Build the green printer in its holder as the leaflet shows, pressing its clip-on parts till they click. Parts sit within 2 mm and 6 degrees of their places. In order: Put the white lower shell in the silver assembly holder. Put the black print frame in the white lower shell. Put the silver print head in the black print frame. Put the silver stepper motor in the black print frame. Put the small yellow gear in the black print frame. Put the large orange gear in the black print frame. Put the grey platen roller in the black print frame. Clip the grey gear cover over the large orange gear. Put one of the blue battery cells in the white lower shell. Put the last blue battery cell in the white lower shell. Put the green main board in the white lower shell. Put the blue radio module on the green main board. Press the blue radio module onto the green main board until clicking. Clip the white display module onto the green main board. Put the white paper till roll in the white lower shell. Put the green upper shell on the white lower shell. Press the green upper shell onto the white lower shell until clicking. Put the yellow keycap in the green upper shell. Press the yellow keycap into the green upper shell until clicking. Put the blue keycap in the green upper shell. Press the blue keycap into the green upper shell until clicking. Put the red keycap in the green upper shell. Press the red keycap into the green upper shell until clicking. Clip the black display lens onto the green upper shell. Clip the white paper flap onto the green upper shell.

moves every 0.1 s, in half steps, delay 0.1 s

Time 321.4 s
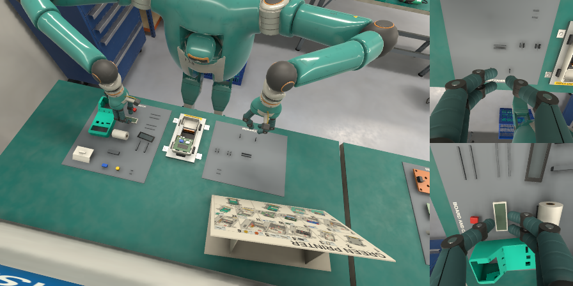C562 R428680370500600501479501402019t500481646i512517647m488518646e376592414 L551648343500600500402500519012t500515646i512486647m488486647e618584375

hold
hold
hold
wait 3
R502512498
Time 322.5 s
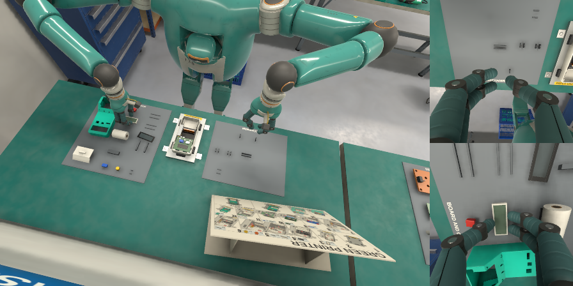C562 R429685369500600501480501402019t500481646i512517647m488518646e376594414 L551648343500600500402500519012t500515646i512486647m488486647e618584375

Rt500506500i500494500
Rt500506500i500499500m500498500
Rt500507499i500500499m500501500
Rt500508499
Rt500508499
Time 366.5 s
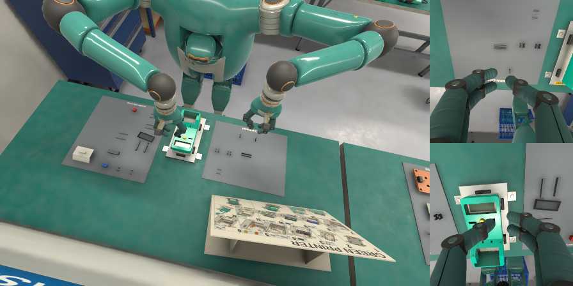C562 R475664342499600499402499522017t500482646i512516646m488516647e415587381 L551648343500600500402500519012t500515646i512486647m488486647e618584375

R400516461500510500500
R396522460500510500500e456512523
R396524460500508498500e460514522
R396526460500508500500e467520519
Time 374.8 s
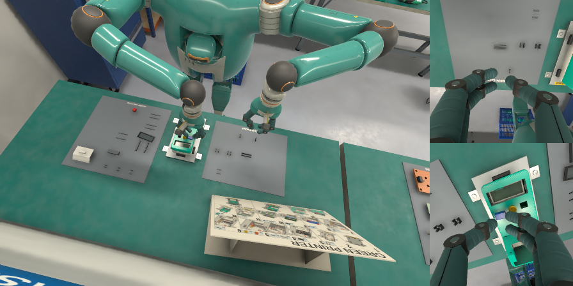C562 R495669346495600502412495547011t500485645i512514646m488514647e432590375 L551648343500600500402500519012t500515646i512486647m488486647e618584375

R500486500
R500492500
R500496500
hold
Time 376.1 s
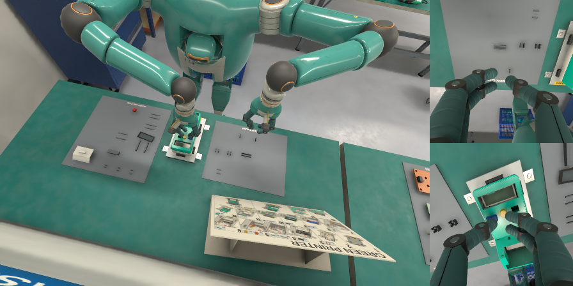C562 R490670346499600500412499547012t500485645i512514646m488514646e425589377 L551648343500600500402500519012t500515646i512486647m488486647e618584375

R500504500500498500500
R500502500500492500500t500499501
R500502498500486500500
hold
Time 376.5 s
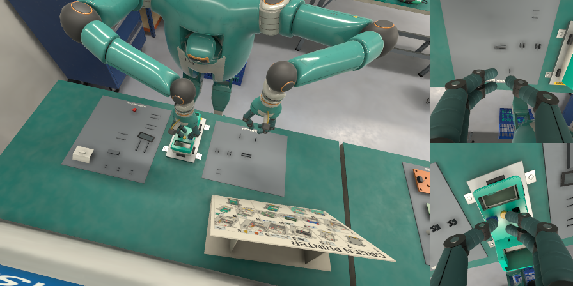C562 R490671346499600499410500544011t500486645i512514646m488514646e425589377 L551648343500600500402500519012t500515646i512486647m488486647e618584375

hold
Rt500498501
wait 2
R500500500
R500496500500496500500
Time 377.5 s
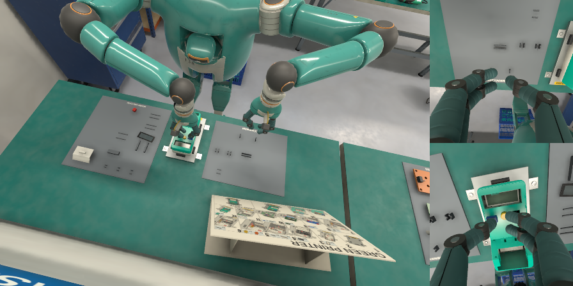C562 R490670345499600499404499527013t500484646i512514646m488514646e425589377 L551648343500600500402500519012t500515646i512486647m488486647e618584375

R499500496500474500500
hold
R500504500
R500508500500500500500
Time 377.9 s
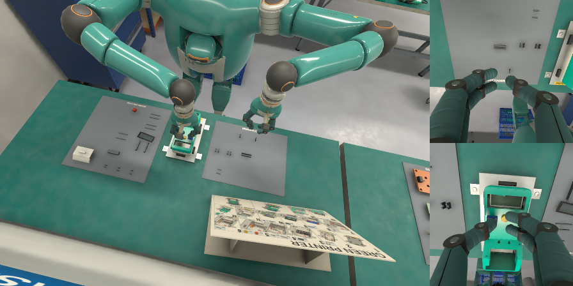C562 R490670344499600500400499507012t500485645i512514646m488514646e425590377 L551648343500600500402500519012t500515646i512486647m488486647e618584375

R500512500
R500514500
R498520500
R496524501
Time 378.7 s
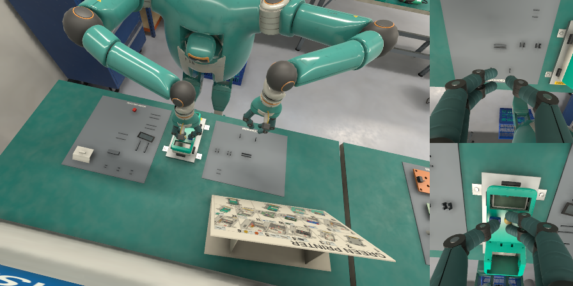C562 R491672344501600499400501507008t500489642i512514646m488514646e425592376 L551648343500600500402500519012t500515646i512486647m488486647e618584375

R490536500t500491506
R488536500
Rt500488507
Rt500487507
R488526500t500486508
R488514500t500485508
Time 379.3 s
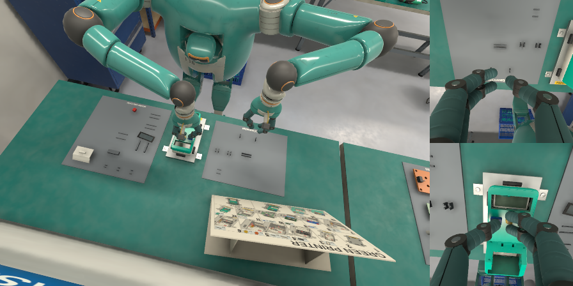C562 R491672344501600499400501507007t500490643i512514646m488514647e425592376 L551649343500600500402500519012t500515646i512486647m488486647e618584375

R490506502t500485507
R494500501t500486505
R500494500t500487503
R504486499
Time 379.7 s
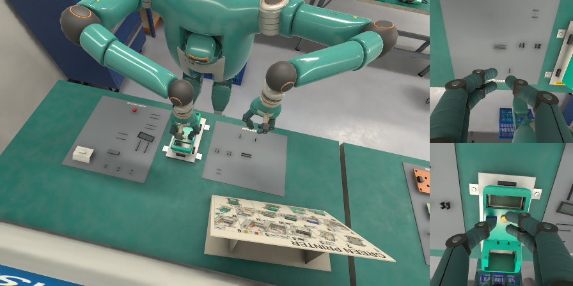C562 R489670345499600500400499507016t500481649i512514646m488514647e424591377 L550648343500600500402500519012t500515646i512486647m488486647e618584375

R502478500t500498499
R500478500t500508497
R498488502t500510496
R500496500t500508497
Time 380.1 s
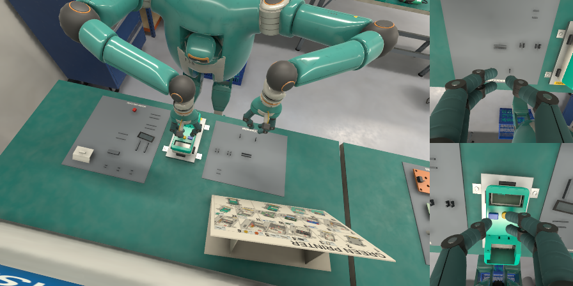C562 R490666345499600500400499507018t500478648i512514646m488514647e425589377 L551648343500600500402500519012t500515646i512486647m488486647e618584375

hold
hold
R486496509500494500500
R469492520500486500500
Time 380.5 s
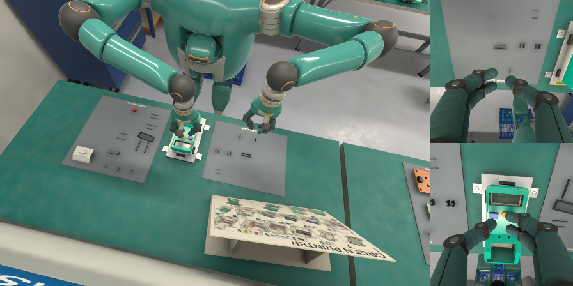C562 R490666345499600500400499506013t500484646i512514646m488514647e425588377 L551648343500600500402500519012t500515646i512486647m488486647e618584375

R449494531500478498500e447486521
R433500540502470498500e433488530
R419508551502462500500
R412514557502458500500
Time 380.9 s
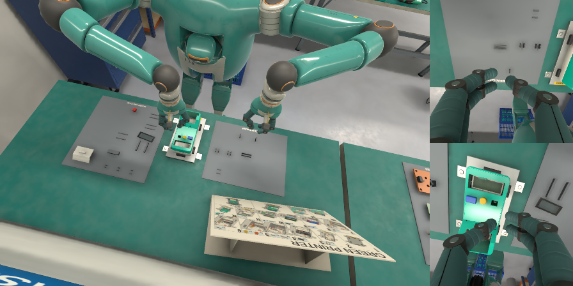C562 R477664352500600500401500487013t500484646i512514646m488514647e413586382 L551648343500600500402500519012t500515646i512486647m488486647e618584375

R408522560502456500500
R408526558502456500500
R408530558502456500500e422506567
R410530559502456500500e429504572
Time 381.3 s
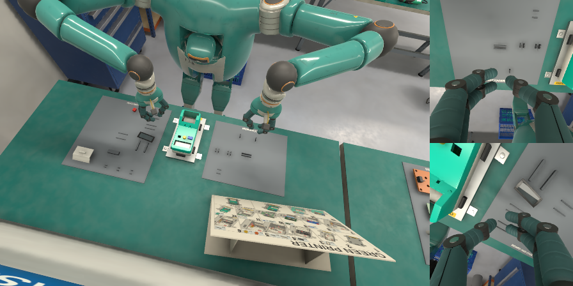C562 R457669365500600501411500455013t500484646i512514646m488514647e394587394 L551648343500600500402500519012t500515646i512486647m488486647e618584375

R414528556502458500500e436504574
R419526551502460500500
R431524543502466500500
R444520536502472500500
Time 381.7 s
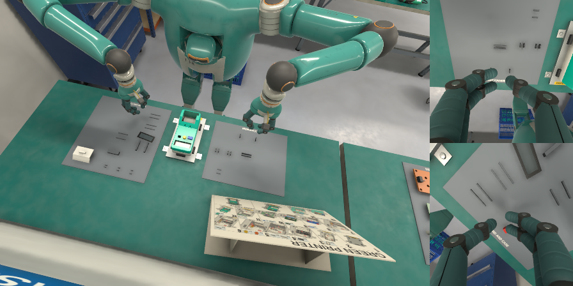C562 R438675377501600502429502430013t500484646i512514646m488514647e379588411 L551648343500600500402500519012t500515646i512486647m488486647e618584375

R457516527500478500500
R469512520500484500500
R484506511
R496502503
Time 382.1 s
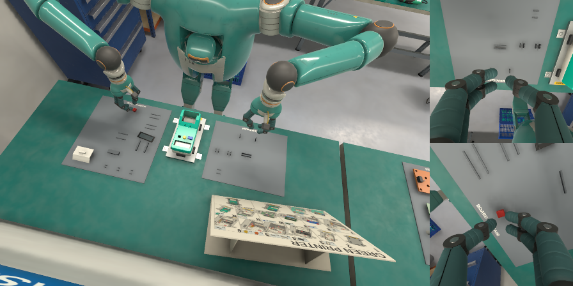C562 R429679383501600502440502420013t500484646i512514646m488514647e373589422 L551648343500600500402500519012t500515646i512486647m488486647e618584375

hold
hold
R500514498500502500500
R498526498500504500500
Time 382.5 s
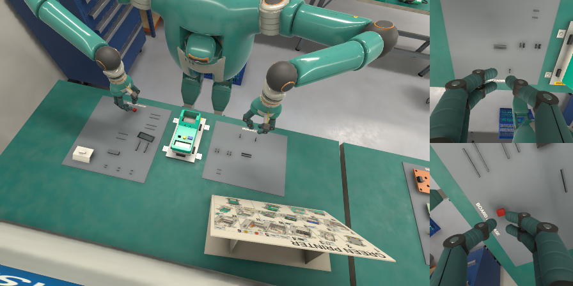C562 R429679383501600502440502420013t500484646i512514646m488514647e373589422 L551648343500600500402500519012t500515646i512486647m488486647e618584375

R500526498
R500520500t500504500i500497500m500496500
R500512500t500505500i500496500m500495500
Rt500505500m500495500
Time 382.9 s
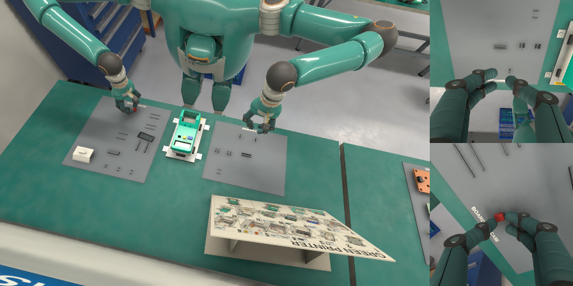C562 R429684383501600502439502421009t500486645i512513646m488512647e373592420 L551648343500600500402500519012t500515646i512486647m488486647e618584375

Rt500505500i500496500m500495500
Rt500499500i500501500m500495500
Rt500501500i500499500m500499500
Rt500505498i500497499m500499499
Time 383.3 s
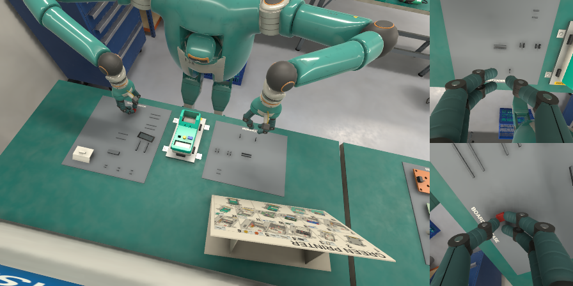C562 R429684383501600502439502421004t500488646i512512647m488507647e373592420 L551648343500600500402500519012t500515646i512486647m488486647e618584375

Rt500507497i500495498m500498498
hold
R500498500m500498499
R500496500t500503499i500496499
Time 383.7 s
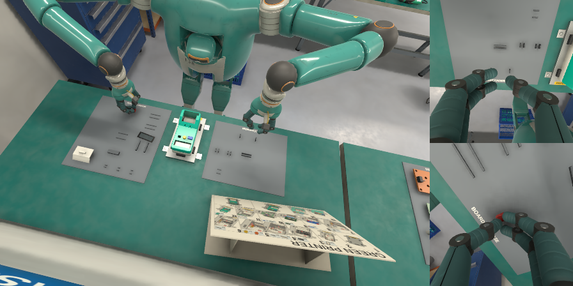C562 R429684383501600502439502421000t500493644i512510646m488505645e373592420 L551648343500600500402500519012t500515646i512486647m488486647e618584375

R500492500t500504499m500498500
R500488500i500495498m500498499
R500486500t500504498i500495498
R498484500
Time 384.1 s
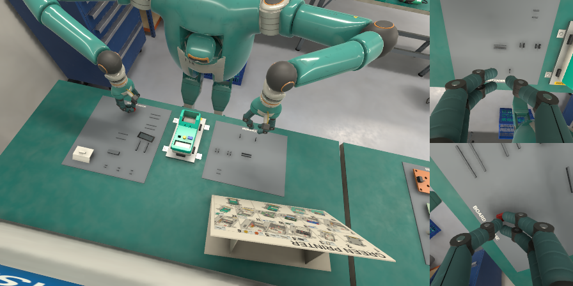C562 R429682383501600502439502421000t500493644i512509646m488504645e373591421 L551648343500600500402500519012t500515646i512486647m488486647e618584375

R500480500
R500480500e503484504
R500488500
hold
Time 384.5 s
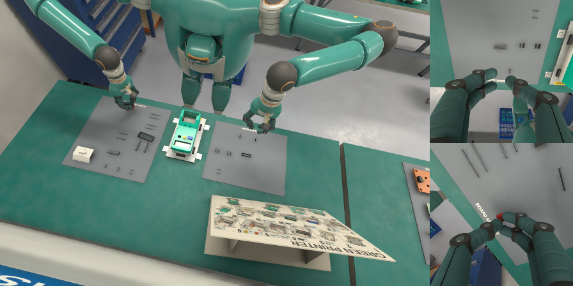C562 R429678383501600502439502421000t500493644i512510646m488504645e373589422 L551648343500600500402500519012t500515646i512486647m488486647e618584375

hold
R500500500
R502498498500502500500
R516494489500512502500
R532490479500522502500
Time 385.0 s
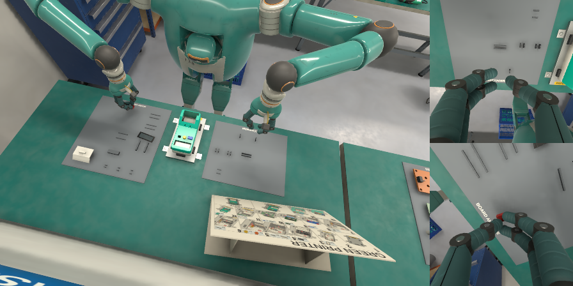C562 R429678382501600502438502421000t500493644i512510646m488504645e373588422 L551648343500600500402500519012t500515646i512486647m488486647e618584375

R549484468500534502500
R563478459500546502500
R576472450498556502500
R585470444498564502500e562488422
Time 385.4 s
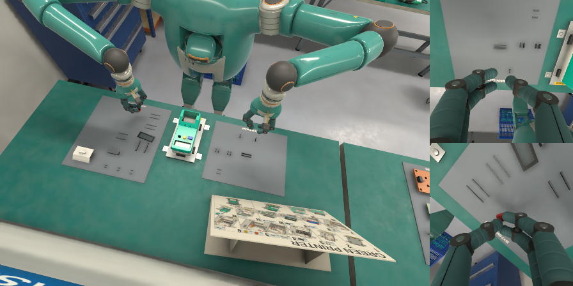C562 R439674376500600502421501439000t500493644i512510646m488504645e379588411 L551648343500600500402500519012t500515646i512486647m488486647e618584375

R588468441498566502500e574484422
R590468441498566502500e581488426
R588470443498566502500e581488437
R588470441498566502500
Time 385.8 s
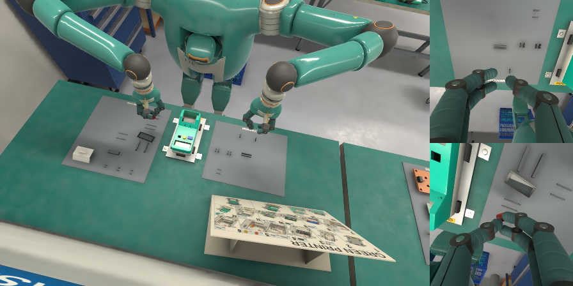C562 R459667363498600502401499484000t500493644i512509646m488504645e395586394 L551649343500600500402500519012t500515646i512486647m488486647e618584375

R585478444498564502500
R579488447498558502500
R565504458498548502500
R543524471498538502500
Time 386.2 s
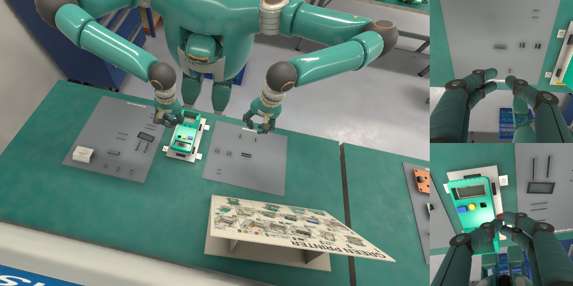C562 R478662351497600502405496532000t500493644i512509646m488504645e414584382 L551648343500600500402500519012t500515646i512486647m488486647e618584375

R522534485498522500500
R507532494
R500520500
hold
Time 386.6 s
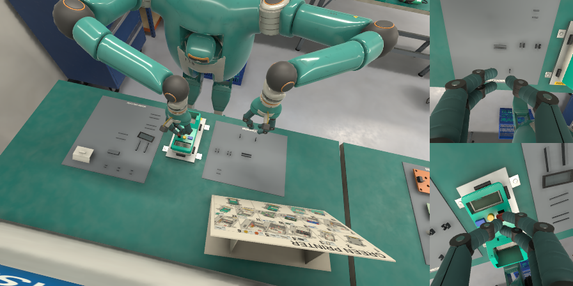C562 R484668347496600502413496549000t500493644i512509646m488504645e421588378 L551648343500600500402500519012t500515646i512486647m488486647e618584375

hold
hold
R498502500
hold
R500504502
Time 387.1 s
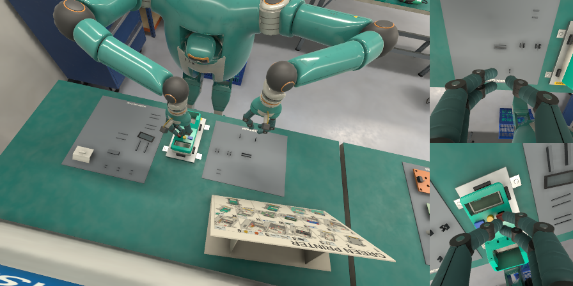C562 R484669347496600502413496548000t500493644i512509646m488504645e421589378 L551648343500600500402500519012t500515646i512486647m488486647e618584375

R500504502
R500508500
R500510498
hold
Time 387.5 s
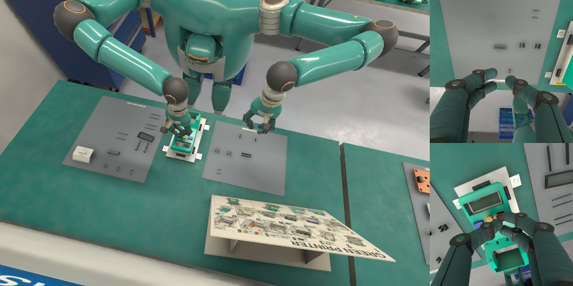C562 R484670347496600502413496548000t500493644i512509646m488504645e421589378 L551648343500600500402500519012t500515646i512486647m488486647e618584375

hold
hold
R500500502500494500500
R500500502500490500500m500499500
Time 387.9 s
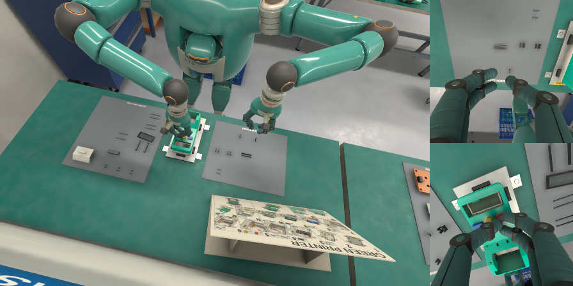C562 R484671347496600502413496548000t500493644i512509646m488504645e421590378 L551648343500600500402500519012t500515646i512486647m488486647e618584375

Rt500501499i500497499m500501500
R500498500t500496501i500501500m500506502
Rt500492502i500504501m500509502
Rt500492502i500505501m500509502
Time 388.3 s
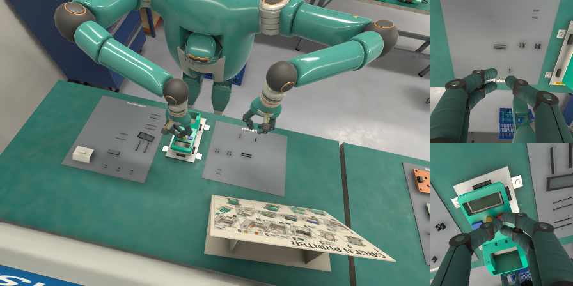C562 R484671347496600502410496544000t500493644i512509646m488505645e421590378 L551648343500600500402500519012t500515646i512486647m488486647e618584375

hold
Ri500502500
Rm500501500
Rt500497501
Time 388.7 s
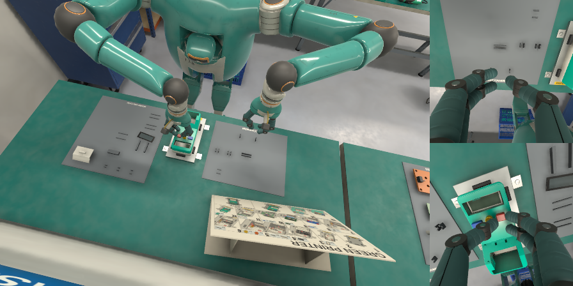C562 R484671347496600502410496544010t500487645i512514647m488514647e421590378 L551648343500600500402500519012t500515646i512486647m488486647e618584375

R500498500
R500494500t500496501
R502488500
R500484500t500499500e504484501
R500484500t500501500
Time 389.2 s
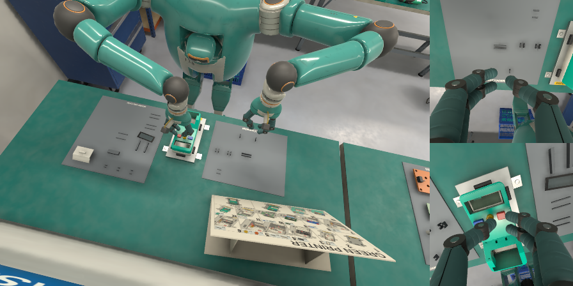C562 R484669347496600501410496544013t500483646i512514647m488514647e421589378 L551648343500600500402500519012t500515646i512486647m488486647e618584375

R500488500
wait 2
R500500500
hold
R498500500
R492506502498498498500
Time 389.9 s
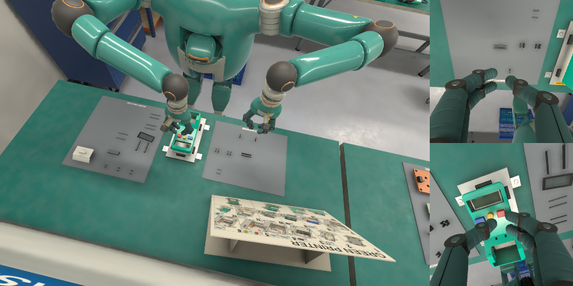C562 R484667347496600502410496544012t500485646i512514647m488514647e421587379 L551648343500600500402500519012t500515646i512486647m488486647e618584375

R484512503
R478512504499500496500
R480510504
R490510502498500498500
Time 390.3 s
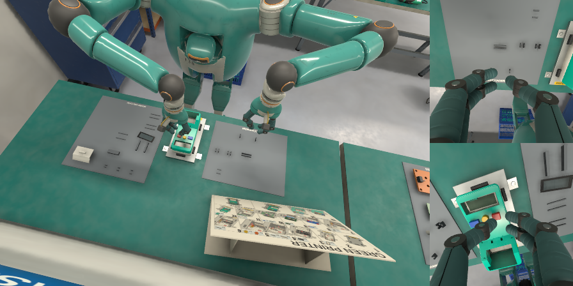C562 R481669348498600500410498544012t500485646i512514647m488514647e417588380 L551648343500600500402500519012t500515646i512486647m488486647e618584375

R496510501
R500508500
hold
R500504498502490500500
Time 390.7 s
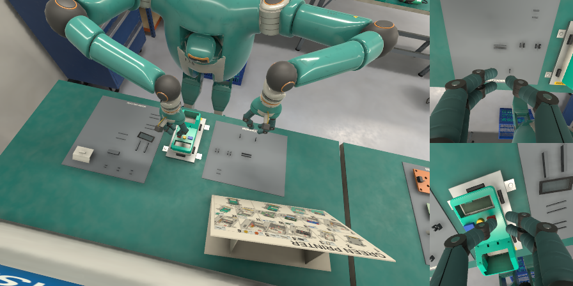C562 R479670348499600499410499544012t500485646i512514647m488514647e416588380 L551648343500600500402500519012t500515646i512486647m488486647e618584375

R500504498502482500500
R500504498500488500500t500499500
hold
hold
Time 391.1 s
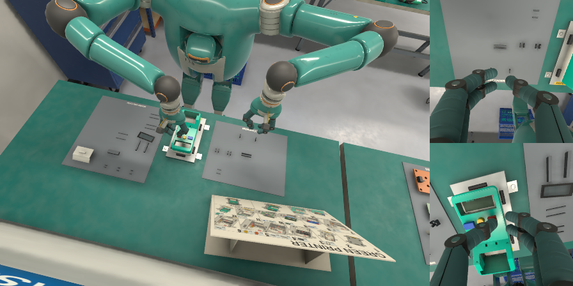C562 R479671347499600500407499536011t500486645i512514647m488514647e416589380 L551648343500600500402500519012t500515646i512486647m488486647e618584375

hold
R498508500
R498514500
R498520500
R498526500t500497501
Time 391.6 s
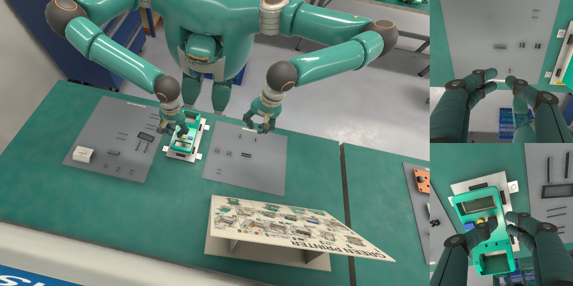C562 R480671347500600499407500536010t500486645i512514647m488514647e415589380 L551648343500600500402500519012t500515646i512486647m488486647e618584375

R496528501t500496502
R495530503t500494503
R493532504t500493504
R491534504t500491505
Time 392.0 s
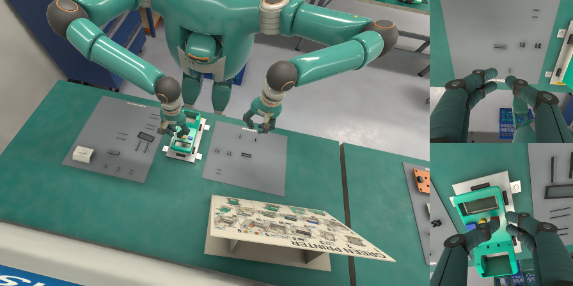C562 R481672347501600498407501536007t500490642i512514647m488514647e416590380 L551648343500600500402500519012t500515646i512486647m488486647e618584375

R491536504t500490506
R489536504t500488507
Rt500487507
Rt500485508
R489526504t500485508
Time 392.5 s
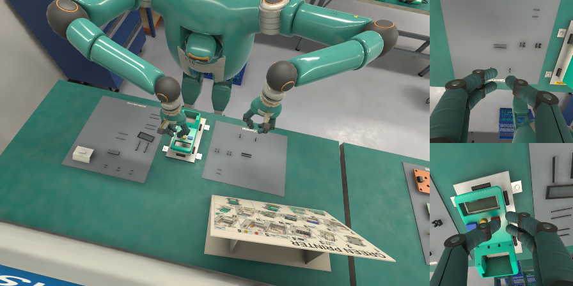C562 R481672347501600498407502536007t500490642i512514647m488514647e415590380 L551649343500600500402500519012t500515646i512486647m488486647e618584375

R491514504t500484508
R493506504t500484507
R496500501t500485506
R500494500t500487504
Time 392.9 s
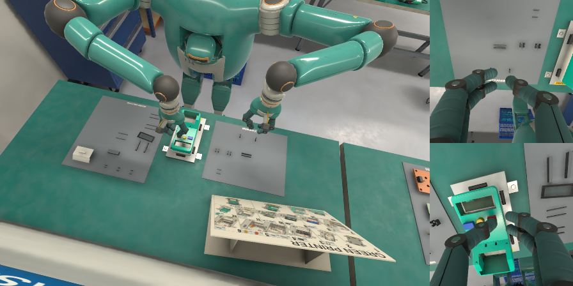C562 R479671348500600499407500536013t500484647i512514647m488514647e415590380 L551648343500600500402500519012t500515646i512486647m488486647e618584375

R504486499
R502480500t500499500
R500478500t500509497
R500486500t500511496
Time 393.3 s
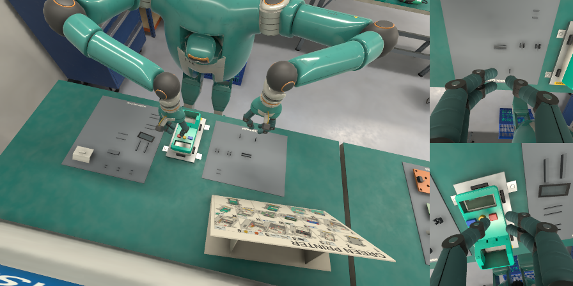C562 R479667347499600499407499536023t500474650i512514647m488514647e415588381 L551648343500600500402500519012t500515646i512486647m488486647e618584375

R500496500t500508496
Rt500504498
hold
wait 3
R500502500
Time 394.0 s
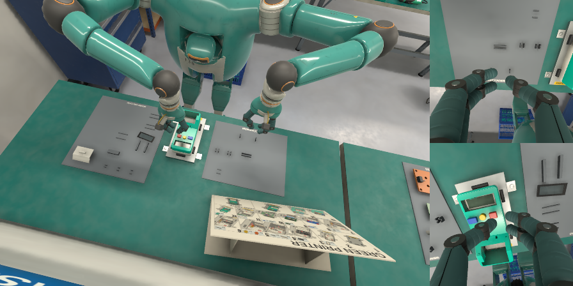C562 R479666347499600500407499536012t500485646i512514647m488514647e415587381 L551648343500600500402500519012t500515646i512486647m488486647e618584375

hold
R500502500
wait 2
R484496501t500492500i500508500m500508500
R464490503t500484500i500516500m500516500
R442498506t500480500i500520500m500520500e454490526
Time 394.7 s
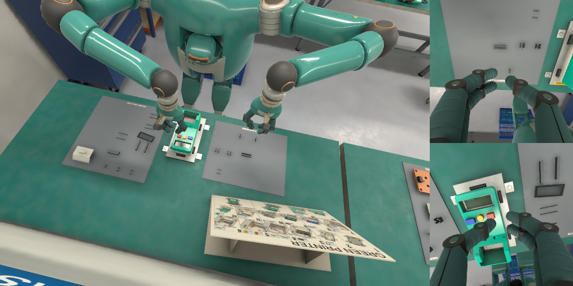C562 R477665347499600500407499536020t500481646i512518647m488518647e414587381 L551648343500600500402500519012t500515646i512486647m488486647e618584375

R424514507500498500500
R416536509
R416552509
R430552506
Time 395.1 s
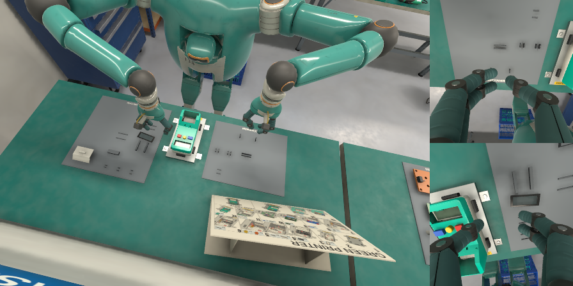C562 R460670349499600500406499535054t500464646i512535647m488535647e402587388 L551648343500600500402500519012t500515646i512486647m488486647e618584375

R444548505502498500500
R458538504
R468528504500500500500
R484514503
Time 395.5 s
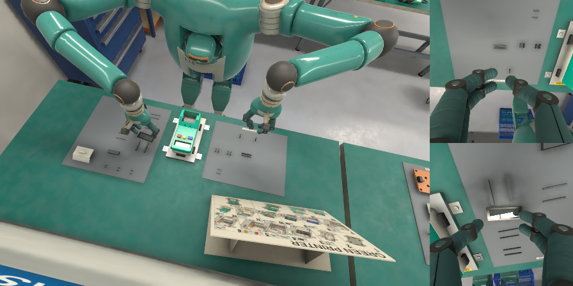C562 R449679350500600500406500535055t500463646i512535647m488535647e394592393 L551648343500600500402500519012t500515646i512486647m488486647e618584375

R496504501
hold
hold
R502514500
R502526500500502500500
